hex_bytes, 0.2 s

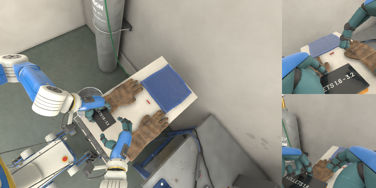R 14 574 53, -40 74 54, 72 -11 69, 73, tips 15 4 124, 21 91 125, 4 94 125. L -33 623 112, 23 93 -29, -79 1 -61, 41, tips 16 -9 124, 15 -84 126, 6 -45 63. Base. Camera 728, 21 92 32, 98 -22 0

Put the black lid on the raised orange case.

8527FB78B74C81B6537BF8018A17F77FE76C8058007917FC8127C67417E880E897BBC800800800800800800800800800800800800
